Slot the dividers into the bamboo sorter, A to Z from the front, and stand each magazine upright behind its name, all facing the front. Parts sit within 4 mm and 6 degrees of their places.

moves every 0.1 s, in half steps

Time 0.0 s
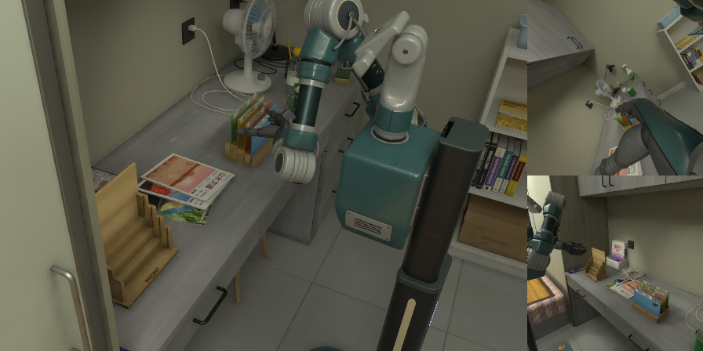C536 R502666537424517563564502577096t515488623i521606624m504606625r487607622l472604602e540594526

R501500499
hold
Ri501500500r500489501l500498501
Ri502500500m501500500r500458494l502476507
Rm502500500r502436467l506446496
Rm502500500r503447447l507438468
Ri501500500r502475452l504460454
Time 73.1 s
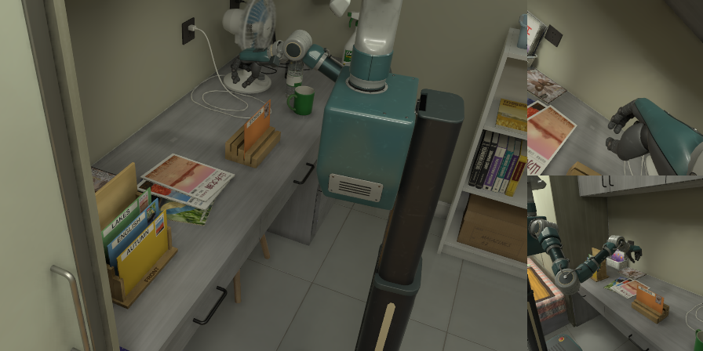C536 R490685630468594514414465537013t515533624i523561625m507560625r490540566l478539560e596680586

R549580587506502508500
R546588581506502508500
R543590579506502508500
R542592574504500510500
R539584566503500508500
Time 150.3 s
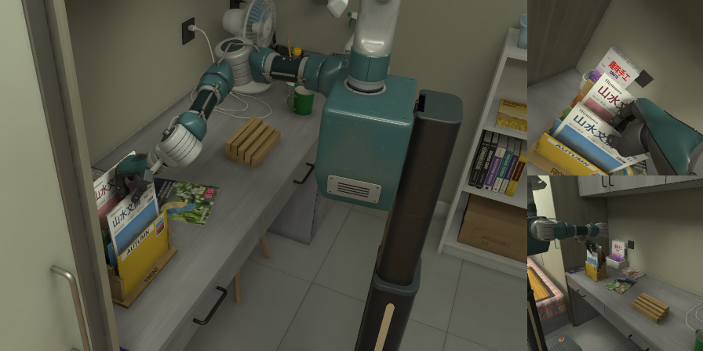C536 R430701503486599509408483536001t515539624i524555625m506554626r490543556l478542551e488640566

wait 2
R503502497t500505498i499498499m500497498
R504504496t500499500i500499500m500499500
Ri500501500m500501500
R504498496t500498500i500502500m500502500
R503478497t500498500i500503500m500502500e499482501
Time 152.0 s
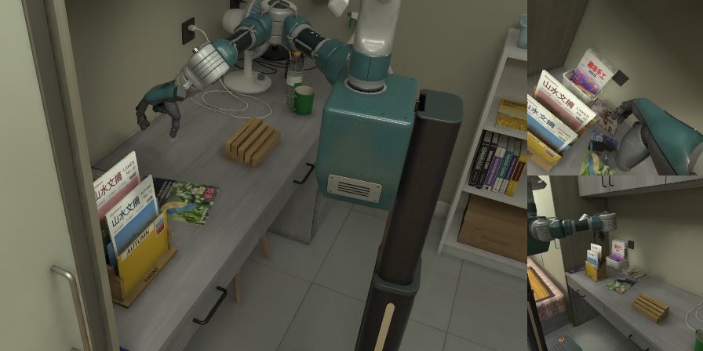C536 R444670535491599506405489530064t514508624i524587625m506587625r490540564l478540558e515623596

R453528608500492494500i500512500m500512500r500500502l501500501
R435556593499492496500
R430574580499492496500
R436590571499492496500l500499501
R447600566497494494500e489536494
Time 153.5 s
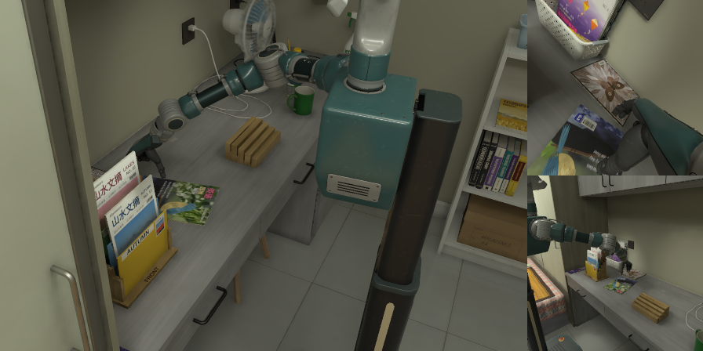C536 R423743583511599498402511518088t514496624i524598625m506598625r490540566l478539559e514654591

R500530508
hold
hold
hold
hold
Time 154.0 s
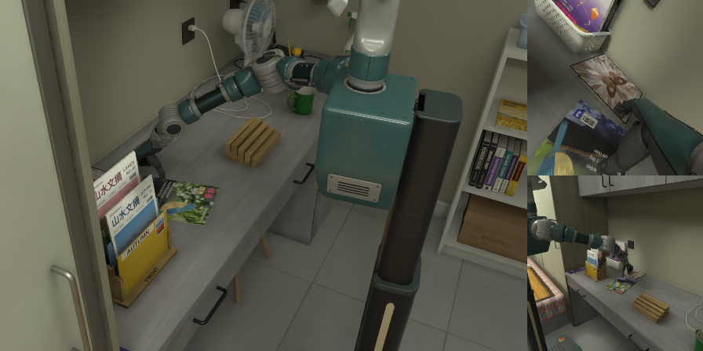C536 R422747585512599498402512518088t514496624i524598625m506598625r490540566l478539559e513656589

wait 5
R501496496
hold
hold
hold
R500516497
R497532497
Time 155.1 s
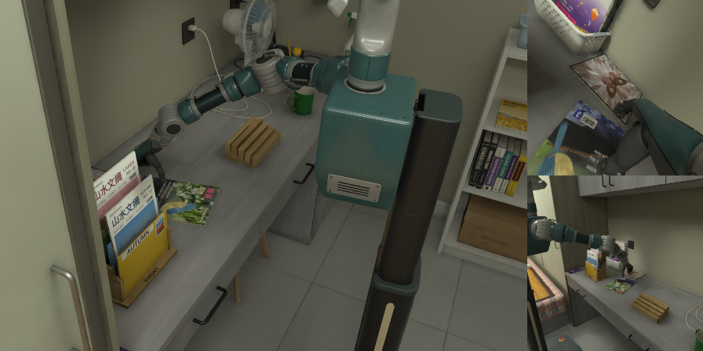C536 R422748585512599498402512518088t514496624i524598625m506598625r490540566l478539559e513657589

R493544496
R493544499
R497538497
R500530497
R501522499
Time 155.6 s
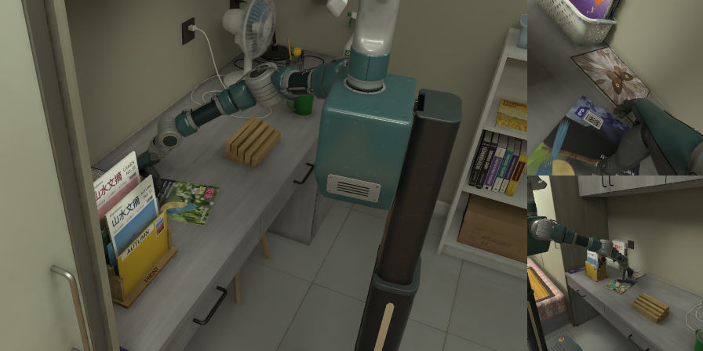C536 R420758585512599497402512517088t514496624i524598625m506598625r490540566l478539559e509664582

R503518497
R503510497
hold
hold
Rm500503501
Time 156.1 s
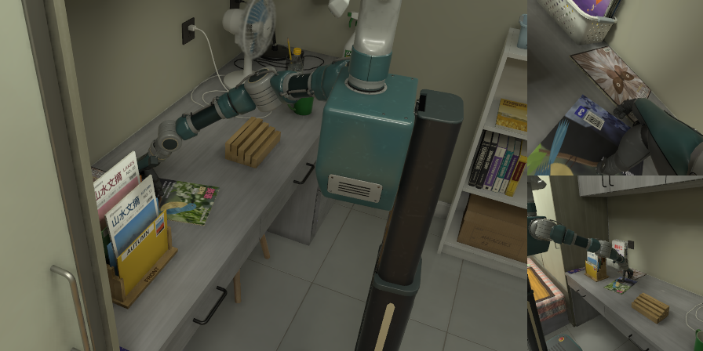C536 R420760585510599498402510517087t514496624i524598625m507596625r490540566l478539559e509666581

hold
R514506494m499504501
R527502493m499505501e510488518
R547500492
R568502488
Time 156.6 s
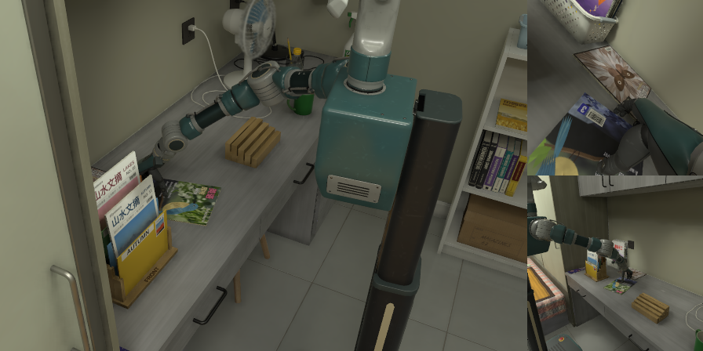C536 R425760584510599498402510517091t514496624i524600625m506603625r490540566l478539559e511663585

R585502485m500497501
R592502481i500498501m500496501
R592504481500500497500m500495501
R590504482i499497501m500494501
R589504483
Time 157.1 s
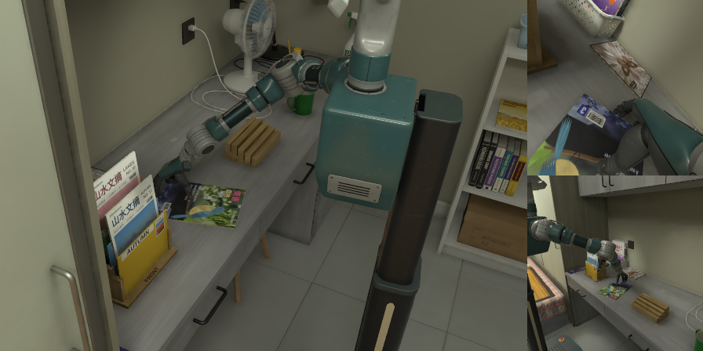C536 R445760580510600498402510517089t514496624i524599626m506600626r490540566l478539559e527661596

R589506483m501495500e557492528
R590506482m501495500
R590506482
R583506483i500499500
R573506485
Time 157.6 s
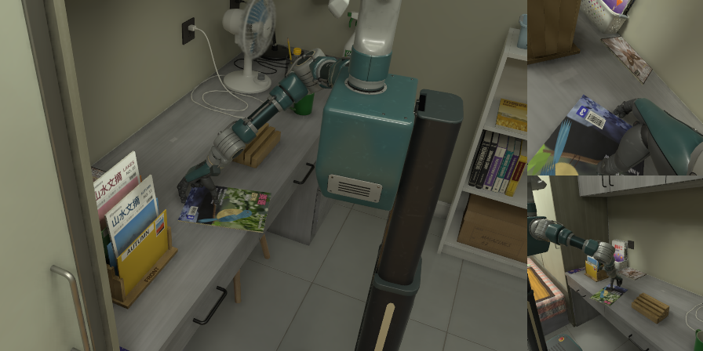C536 R465760577510600498402510517087t515496624i523597626m507599625r490540566l478539559e543660603

R555506489
R532506493i501500499
hold
R507506496500500494500m499496501
hold
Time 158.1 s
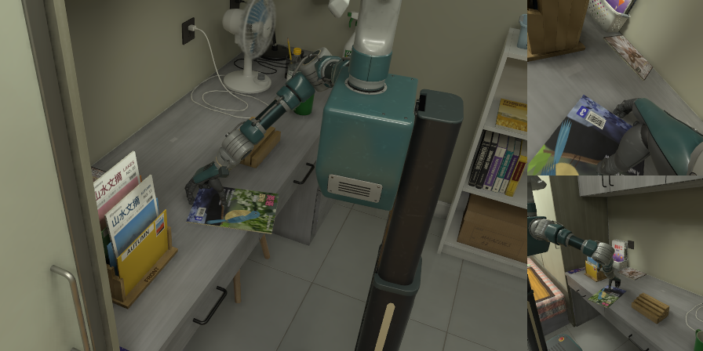C536 R469760576510599498402510517088t515496624i524598625m506599625r490540566l478539559e547659604

Ri500501501
R510502498
R510482498500498497500
R513460498503494497500
R524448498513480498500m500499500
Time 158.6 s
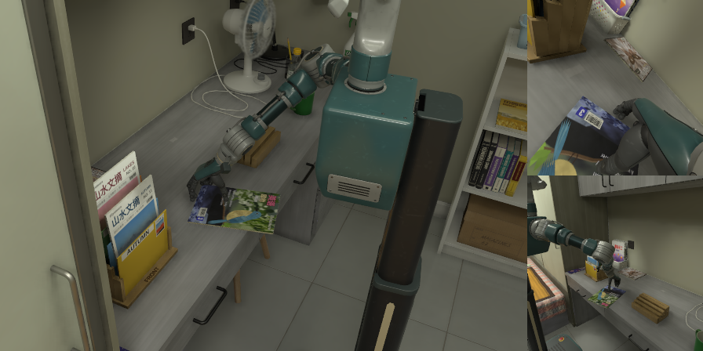C536 R471755576511599500402511514086t515496624i524599626m506595626r490540566l478539559e548657605

R544456498521464498500m500502499
R562468499531448497500m500503499e536460515
R572478501538438498500
R575484501544432498500
R578488500545430497500t500503500i500498500m500497500
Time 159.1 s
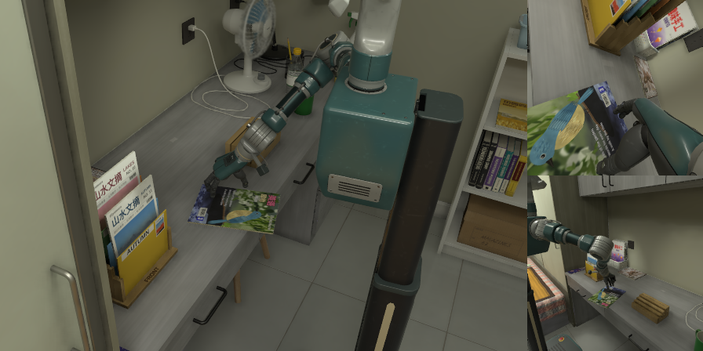C536 R487748578504594535406516470088t515496624i524599626m506598625r490540566l478539559e558648608

R578488500545430497500t500508500i500493500m500491500
R575490501545430497500t500512500i500489500m500488500
R572494501548430497500t500512500i500490499m500488500
R569498501548430497500t500511500i500490500m500488500
R566502498548430497500t500511500i500489500m500488500
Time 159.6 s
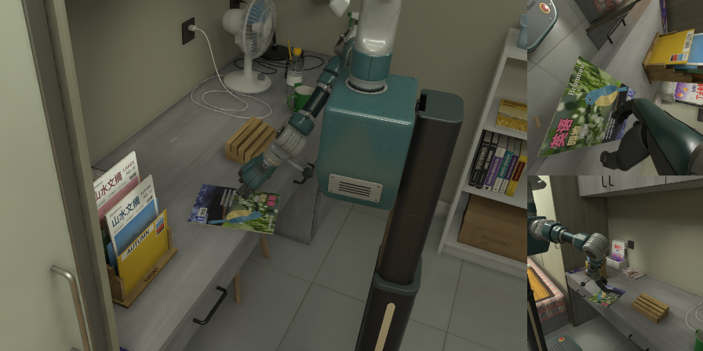C536 R504745580475573564439539431057t515511624i524584625m506581625r490540566l478539559e570644609

R566506495548432497500t500510500i500488500m500488500
R565512494549432498500t500510500i500488500m500489500
R564516492551432497500t500509500i500494500m500495500
R562522488551432497500t500503500i500494500m500496500
R561524487551434497500t500503500
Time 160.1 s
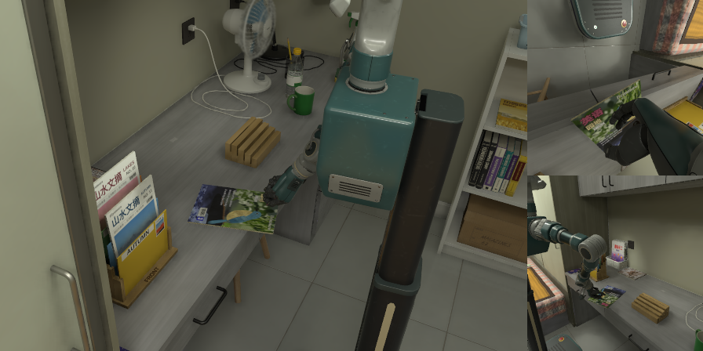C536 R518748578437545563484571432032t515523625i524571626m506569625r490540566l478539559e575644608

R561530484552434498500
R561534481552434498500t501507499i499496499m500496499r500501498l501500498
R562540477554436497500t500501500i500499500m500499500r500500501l501500500e497544492
R561542475554438497500t500501500m500501500r500500501e501550487
R556542474551442497500t500498500
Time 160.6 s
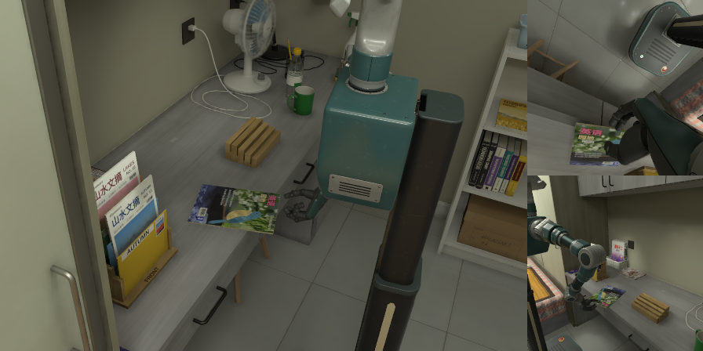C536 R533757572409524534514595472027t515526624i524568625m506568625r490540566l479539559e574654606

R548538477545448497500
R522532483534460497500e501534487
R494522489524472498500e503522491
R467510499513484498500
R456504502
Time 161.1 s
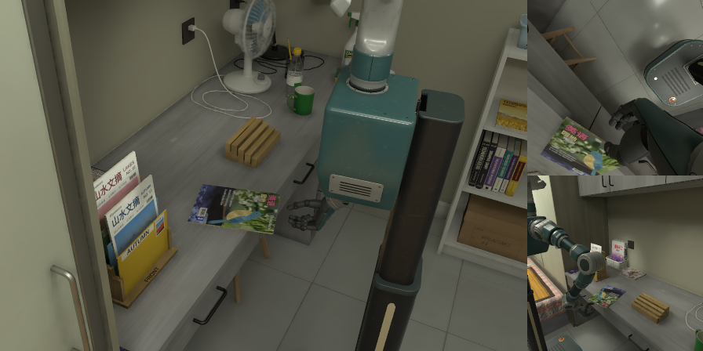C536 R533762569403520513520598499028t515525624i524568625m506569625r490540566l479539559e574662603

R466498503
hold
R499498499
hold
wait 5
R499502499
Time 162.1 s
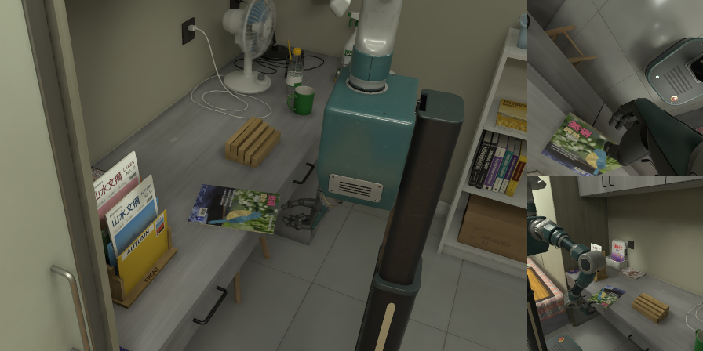C536 R530762569403520513520598498028t515525624i524568625m506569625r490540566l479539559e573661604

hold
hold
hold
R489502497t500505500i500495500m500495500
R476506496
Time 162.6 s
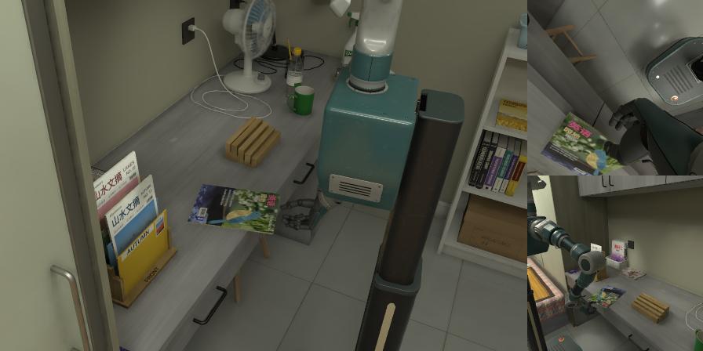C536 R529763569403520513520598499024t515527624i524566626m506567625r490540566l479539559e572661604

R467506496
R469502500t500503500m500499500r500500499
R470498502t500507499i499496499m500497499r500500498l500500499
R473498502t500499500i500499500m501500500r500501500l500500501
R484500499t500499500i500501500r500500501l500500501
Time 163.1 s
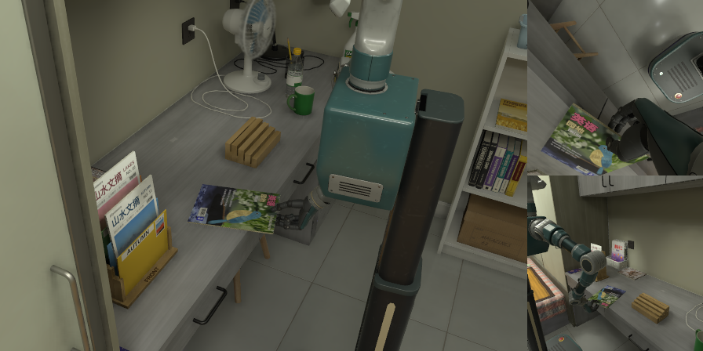C536 R521764569403520513520598498015t515532624i524561625m506563625r490540565l479539559e570662604

Rm500501501r500500501l500500501
hold
Rt500502500i500497500m500498500
Rt500504500i500495500m500495500
Ri500495500m500495500
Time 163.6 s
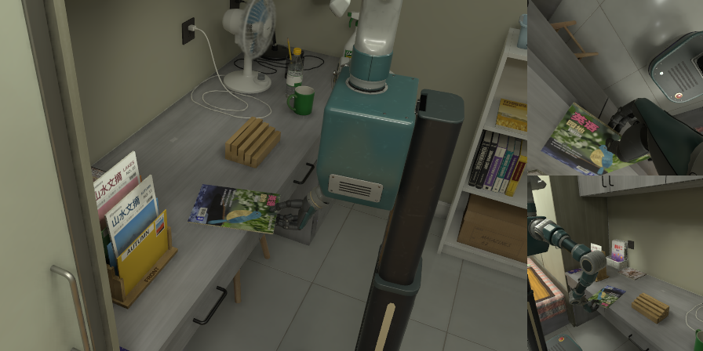C536 R521764569403520513520598499013t515533624i524560625m506561625r490540566l479539560e570662604

Rt500504500i500495500m500495500
Rt500503500i500495500m500494500
Rt500503500i500495500m500495500
Rt500503500i500494500m500494500
Rt500504500m500495500
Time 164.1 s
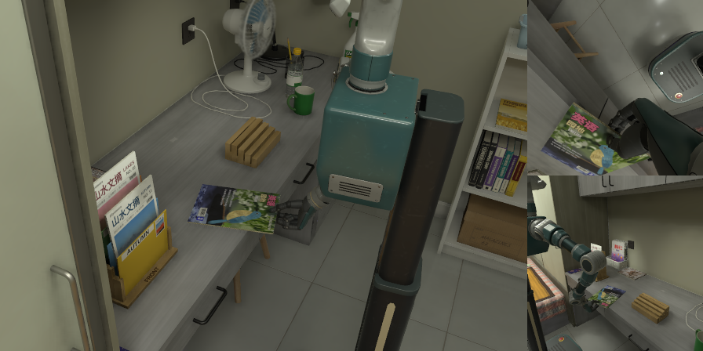C536 R521764569403520513520598499003t515536624i524554626m506554626r490540566l479539560e570662604

R499498499t500503499i499498499m500498499l500500499
Rt501508497i498496498m499497497r500500497l500500498
Rt501513495i498495497m499495496l501500497
Rt501512496r500500497
Ri499493497m500493497r500500497l501501497
Rr500500497
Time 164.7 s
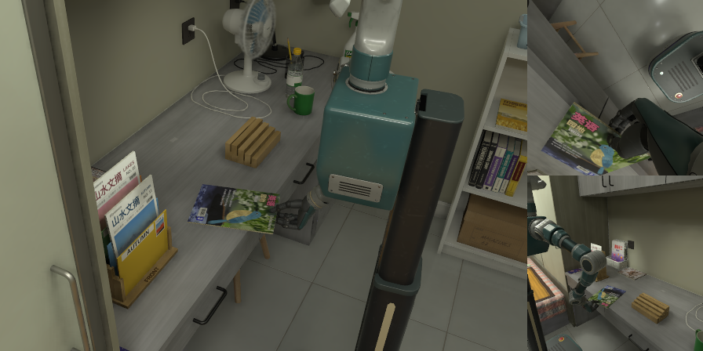C536 R521764569403520513520598499000t515538624i524553625m506553625r490540563l479539557e570662604

Rr500500497l501500498
Rr500500497l500500498
hold
Rr500501497l500500498
R501496499
R500488497500500497500t501510497i498494498m499494497l500501498
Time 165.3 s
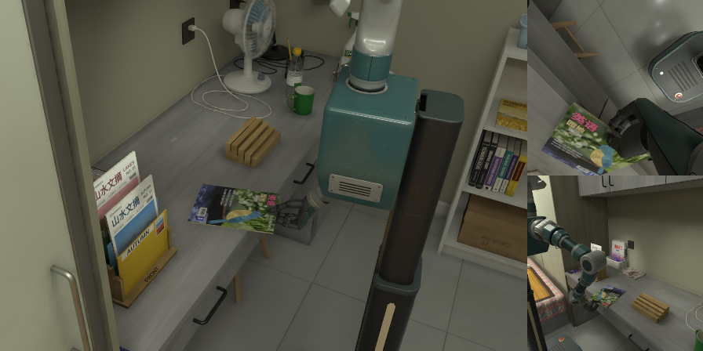C536 R521763569403520513520598499000t515538624i524553625m507553625r490541558l479540553e570662604

R496472499499502493500t501509497m499495497r499501499
R493454499498502490500
R487434502497500486500m500495498r500501499l500501499
R482414502497500480500i499495498r500501499
R470398502497500477500t501508497
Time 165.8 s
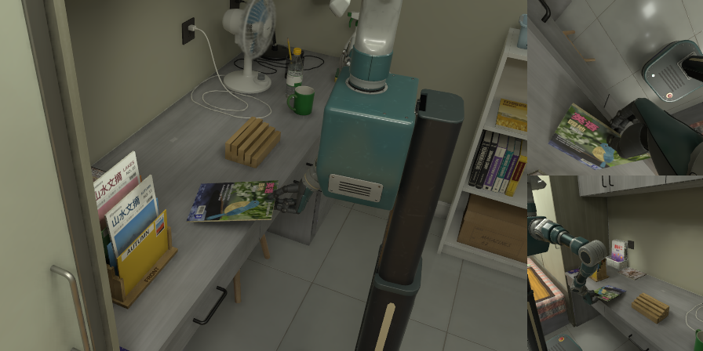C536 R518749570407533513533594496000t515538624i524553625m507553625r490542556l478541551e575650607

R462392502498500476500
R453394502497500477500
R446402503495500476500
R441408504495502476500
R431412505495506473500
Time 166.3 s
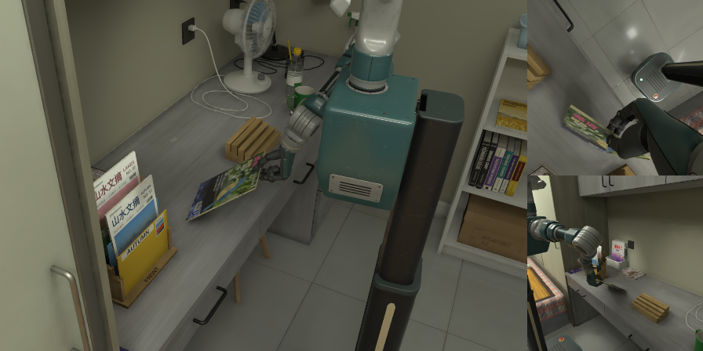C536 R506724571416552513552585493001t515536624i524552625m507552625r490542556l478541551e583635608

R422414505494512472500
R412422504491520469500
R407430504490528468500e395518513
R404442504487534465500t501510497i499497499m499497498r500501500e378514507
R405448505484540465500e373506496
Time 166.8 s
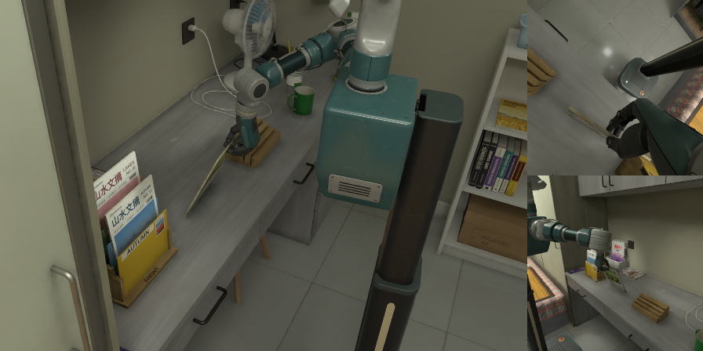C536 R484708574438575523570566473002t515536624i524552625m506552625r490543556l478541551e562638610

R410456504481546465500e378506487
R414458502480552466500e385500480
R426458501477554469500
R439454502477556475500
R458450501480558480500
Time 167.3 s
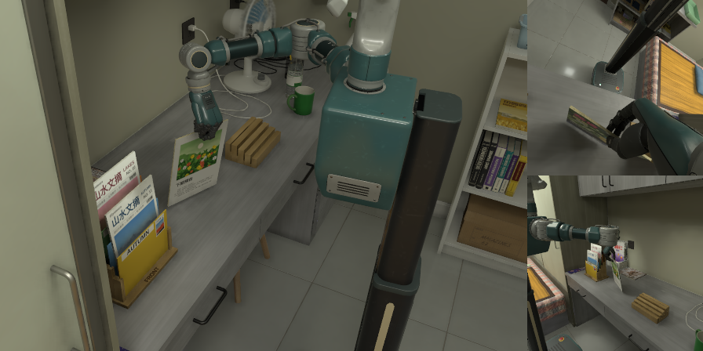C536 R465698576474593527562538431001t515536624i524552625m506552624r490543556l478541551e536638606

R469442498483562486500
R483436495484564490500
R491434494484564493500
R497434494484564496500t501511497m500498500e520482508
R497436494486566497500e524480510
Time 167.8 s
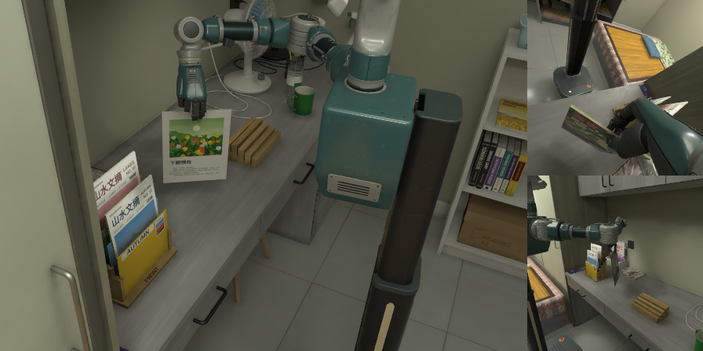C536 R462682575495597522517523404001t515537624i524553625m506553625r490543556l478541551e534635605

R497436492484566499500e531482511
R497438492486566500500t501509497m500496498e534488511
R497438492484566502500e541486512
R498438490484566504500e545486511
R498440490486566506500e548486511
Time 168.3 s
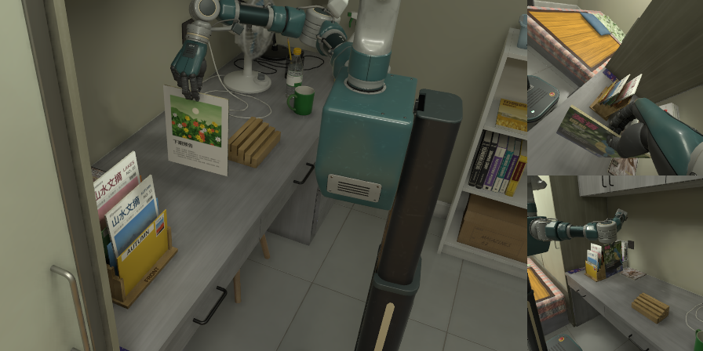C536 R461667573503600509460510409001t515537624i524553625m506553625r490543556l478541551e543631608

R500442489487566507500
R500442489487566507500
R501442487489566509500
R501442487490566510500
R501444484492566511500
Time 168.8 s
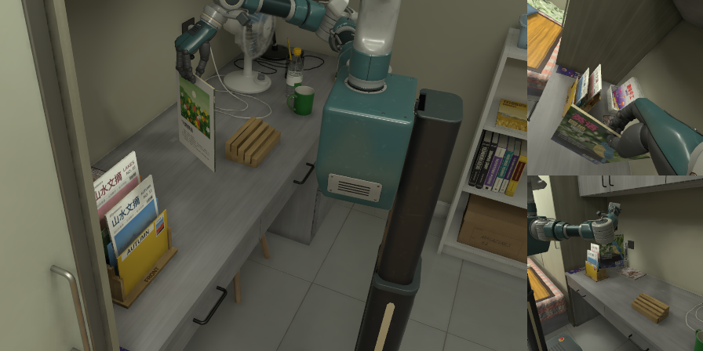C536 R461653570497600500416497445001t515537624i524553625m506553625r490543556l478541551e554628610

R500444483493566510500
R500444483494566509500
R498444482496566507500
R497444477499566504500e477472497
R491446469500564503500
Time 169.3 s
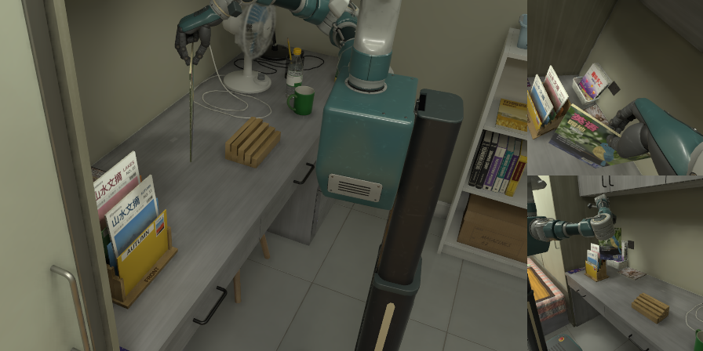C536 R460639566489599501401489499000t515538624i524553625m506553625r490543556l478541551e555623610

R484446456500560503500
R472450440500550500500
R464452425500540500500
R452460409500530500500
R445466396500520500500e388448438
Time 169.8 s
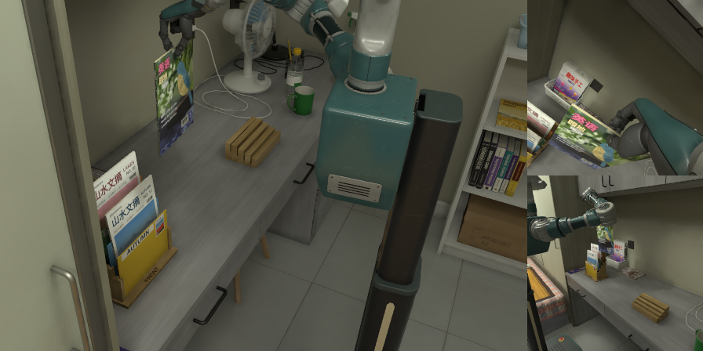C536 R450628550489599505407488535000t515538624i524553625m506553625r490543556l478541551e530611602

R441478386e392454428
R439486382501504499500e400460422
R442500382e407472418
R443508383500500500500e416482415
R449514392e427492420
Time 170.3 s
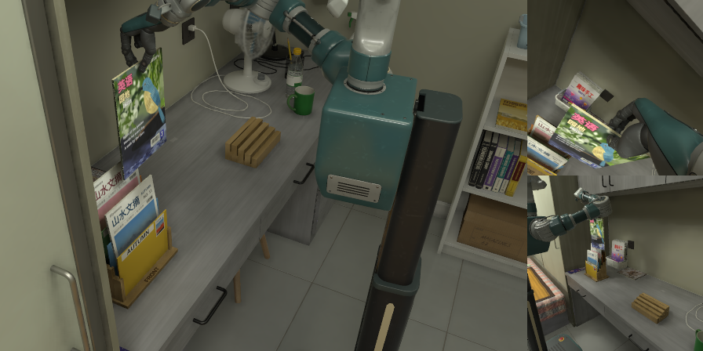C536 R435627521490599506408489538001t515538624i524553625m506553625r490543556l478541551e505602581

R456516402e438498426
R465514421499500501500e454500438
R475514439e467502451
R485508461
R493504476
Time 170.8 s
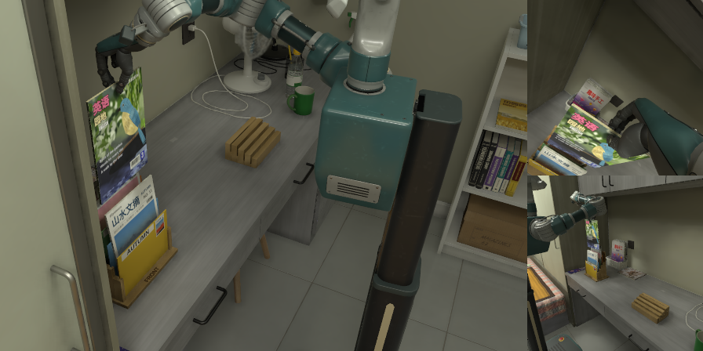C536 R427630505490599506408488538001t515538624i524553625m506553625r490543556l478541551e494601566

R497500489
R500500494
hold
hold
hold
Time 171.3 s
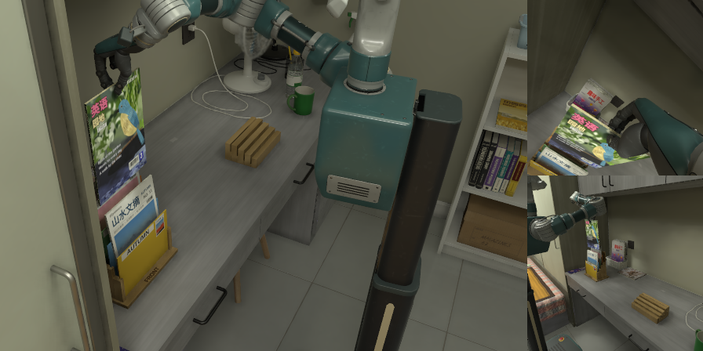C536 R427630505489599505408488538001t515538624i524553625m506553625r490543556l478541551e493601565

hold
hold
hold
hold
hold
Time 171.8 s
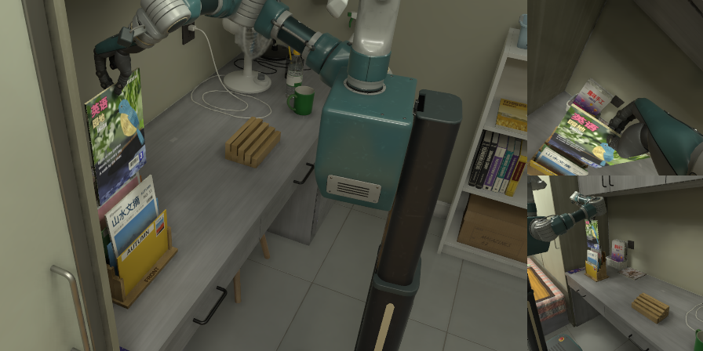C536 R427630505489599505408488538001t515538624i524553625m506553625r490543556l478541551e493601565

R504498496
hold
hold
hold
R500502497
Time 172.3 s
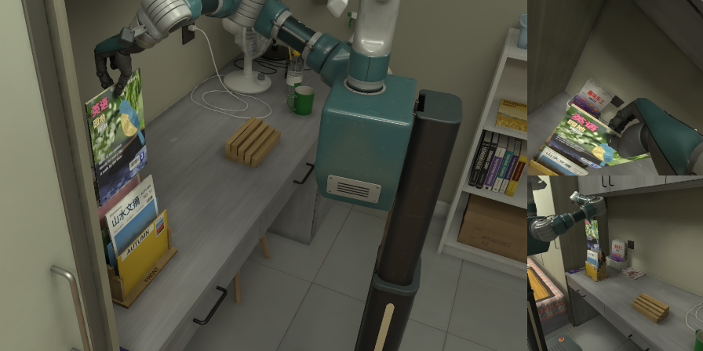C536 R427630505489599505408488538001t515538624i524553625m506553625r490543556l478541551e493601565

R500506497500502500500
R500512497500504500500
R499518496500504500500
R499526496499504499500
R501532496499506499500
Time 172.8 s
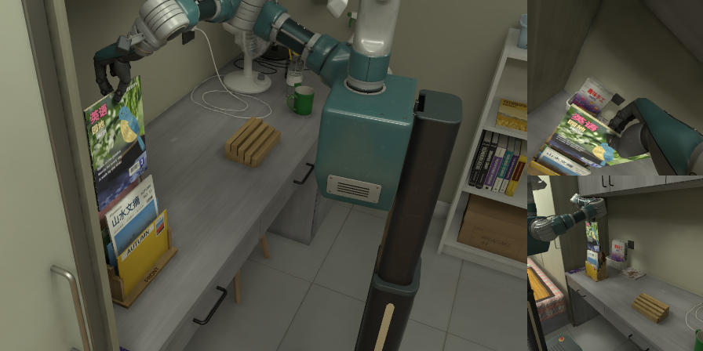C536 R426635504490599505409489541001t515538624i524553625m506553625r490543556l478541551e492603565

R504534496
R506538494
R507538496
R507538496501502499500e497514503
R507536496e497512503
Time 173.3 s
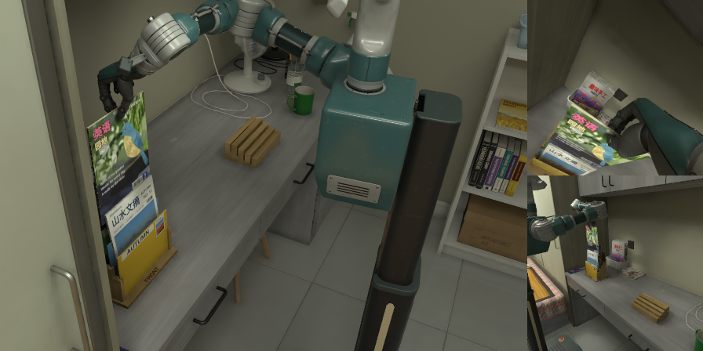C536 R427645504491599505410489543001t515538624i524553625m506553625r490543556l478541551e491608565

R506534494e496514501
R503532497e497518506
R499530499
R497526500
R496526499
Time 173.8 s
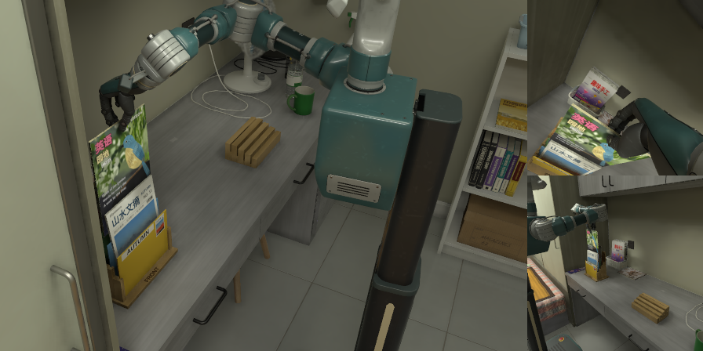C536 R427653504491599506410490543001t515538624i524553625m506553625r490543556l478541551e490611566

R497526500
R499528499
R500524500
R500522497
R500514497
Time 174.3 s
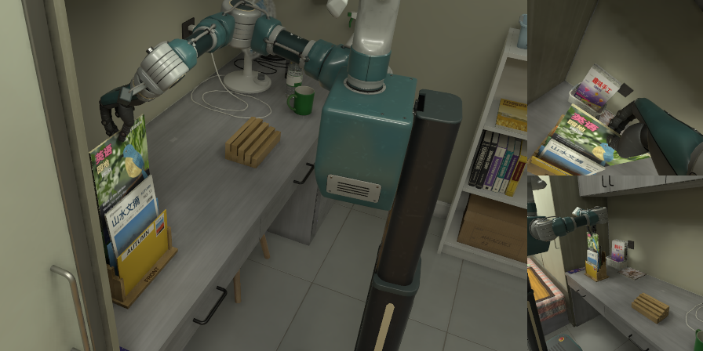C536 R426660505491599506410490543001t515538624i524553625m506553625r490543556l478541551e489615566

R501510496
R503504497
hold
hold
hold
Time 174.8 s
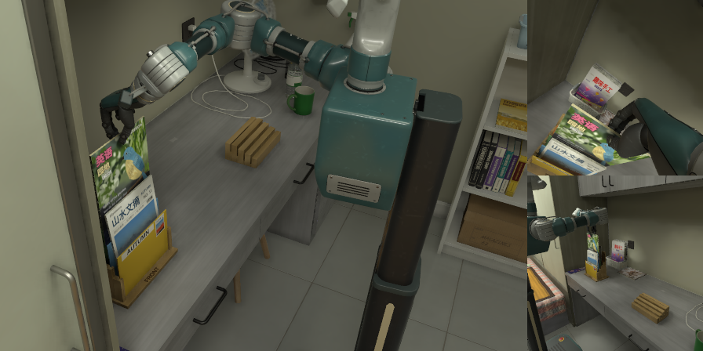C536 R426661505491599506410490543001t515538624i524553625m506553625r490543556l478541551e489616566

hold
hold
hold
R504514496t502512496i499494498m499494497
R507532493499500501500
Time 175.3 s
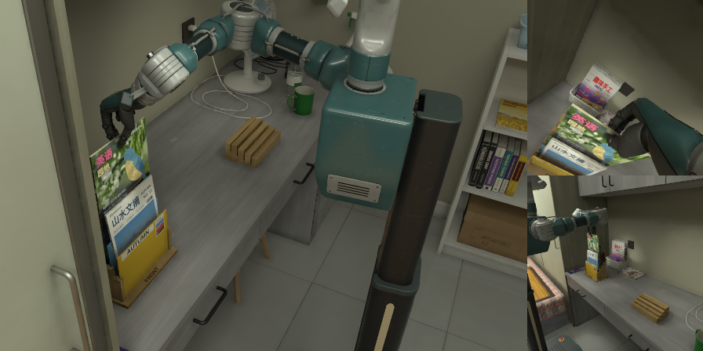C536 R427663505491599505410489543000t515538624i524553625m506553625r490543556l478541551e489617566

R510548493t502513496i498494498e499522504
R510550493499498499500e500520506
R508552494
R507556496497500497500
R506556497
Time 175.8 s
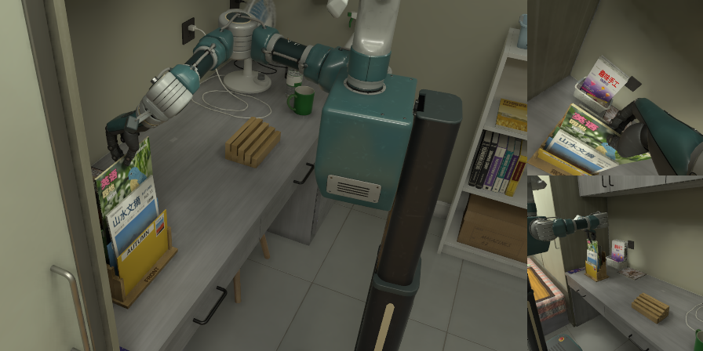C536 R428676503491600503410491542000t516538624i524553626m506553625r490543556l478541551e489623567

R506556497
R506562500t499512496i499493497
R503558503
R503552506e499522499
R506558508501502496500
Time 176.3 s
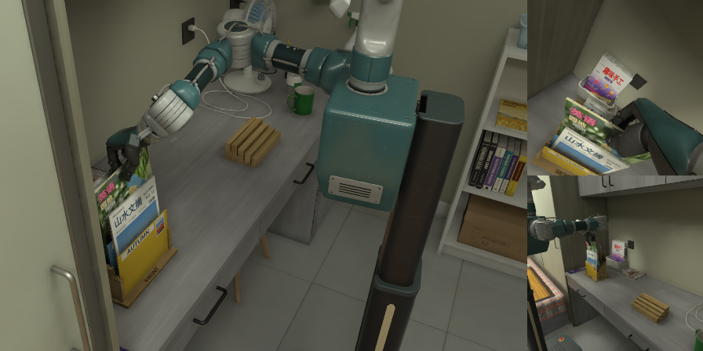C536 R428684501491599504409490541000t517536625i524551625m506551624r490543553l478541551e488628566

R506558511
hold
Rt499516494m500498499
hold
hold
